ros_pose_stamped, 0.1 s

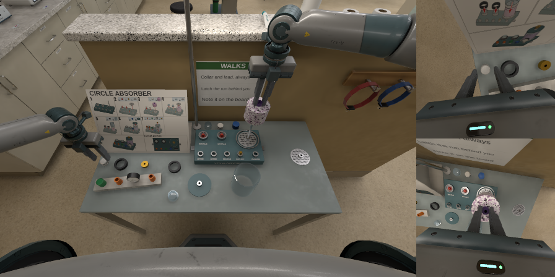R 615 -190 290, 0 1 -100, 0 -100 -1, 20. L 509 485 47, 0 1 -100, 0 -100 -1, 50. Base. Head 0 55. Camera 128 1 748, 57 0 -82, 0 -100 0
right_pose: {position: {x: 0.6151, y: -0.1899, z: 0.2898}, orientation: {x: -1.000, y: 0.000, z: 0.001, w: 0.003}}
right_gripper: {position: 0.0203}
left_pose: {position: {x: 0.5092, y: 0.4847, z: 0.0469}, orientation: {x: -1.000, y: -0.002, z: -0.001, w: 0.003}}
left_gripper: {position: 0.0500}
base: {forward: 0.0000, left: 0.0000, turn_left: 0.000}
head: {pan: 0.002, tilt: 0.959}

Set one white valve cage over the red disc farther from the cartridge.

right_pose: {position: {x: 0.6153, y: -0.1899, z: 0.2831}, orientation: {x: -1.000, y: 0.000, z: 0.001, w: 0.003}}
right_gripper: {position: 0.0193}
left_pose: {position: {x: 0.5072, y: 0.4855, z: 0.0306}, orientation: {x: -1.000, y: -0.002, z: -0.001, w: 0.002}}
left_gripper: {position: 0.0410}
base: {forward: 0.0000, left: 0.0001, turn_left: 0.001}
